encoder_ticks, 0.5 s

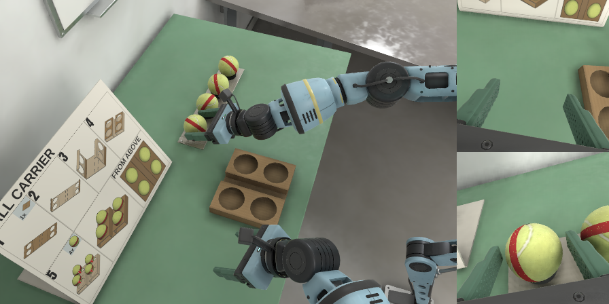R joints 115 -1 -124 28 -136 30 87, 863 -138 48, 89 -10 -44, -12 -99 0, 79. L joints 129 51 -101 103 -120 50 50, 662 239 131, 69 -17 -71, -26 -97 -2, 79. Torso joints 352. Base. Camera 581 549 904, 16 -58 -80, -97 -26 -1
3358,2036,642,2370,502,2394,3034,79,3512,2632,896,3221,682,2621,2612,79,352,0,0,2048

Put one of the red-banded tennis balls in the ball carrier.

3358,2037,641,2371,500,2395,3036,73,3512,2632,896,3220,682,2621,2612,79,352,0,0,2048
